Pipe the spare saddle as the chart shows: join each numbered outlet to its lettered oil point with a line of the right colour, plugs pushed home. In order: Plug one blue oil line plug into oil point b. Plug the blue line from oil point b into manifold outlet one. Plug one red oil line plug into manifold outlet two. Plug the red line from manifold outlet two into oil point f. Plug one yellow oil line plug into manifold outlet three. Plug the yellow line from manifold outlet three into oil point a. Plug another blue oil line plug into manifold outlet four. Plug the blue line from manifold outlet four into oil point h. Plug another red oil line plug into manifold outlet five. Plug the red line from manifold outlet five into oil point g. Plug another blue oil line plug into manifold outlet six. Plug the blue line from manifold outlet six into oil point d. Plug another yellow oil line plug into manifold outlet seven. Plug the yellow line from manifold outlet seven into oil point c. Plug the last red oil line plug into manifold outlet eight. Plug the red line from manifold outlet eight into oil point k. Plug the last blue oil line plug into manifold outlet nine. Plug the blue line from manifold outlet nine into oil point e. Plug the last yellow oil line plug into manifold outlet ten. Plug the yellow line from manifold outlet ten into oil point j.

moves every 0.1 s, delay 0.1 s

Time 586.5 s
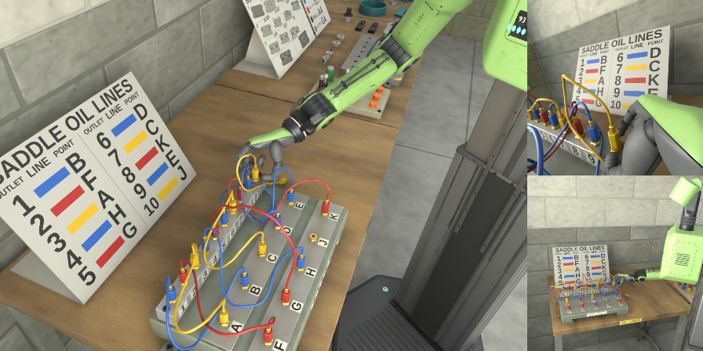C541 R499661427477570432403487519015t518526606i517568608m507544569r490542561e590613499

R503484511500498498500m500500503r500499503
R509480519501496497500r500499502
R515484527502491495500
R519491527503487495500
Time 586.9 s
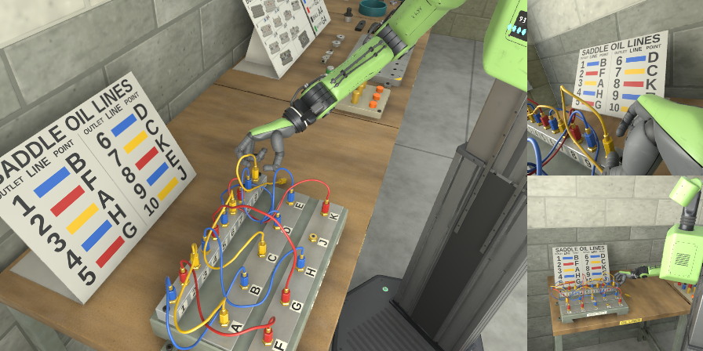C541 R501656431481571432402489516014t518526606i517568608m507544574r490541565e587605508

R521498523503485495500
R517503513502488497500
R511507501501496500500
R506507495500502502500
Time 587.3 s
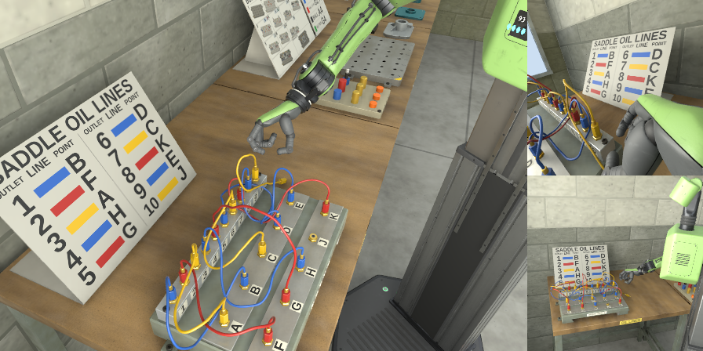C541 R510654441498574433400495497014t518527606i517568608m507544574r490540566e578586522

hold
R500501499
hold
hold
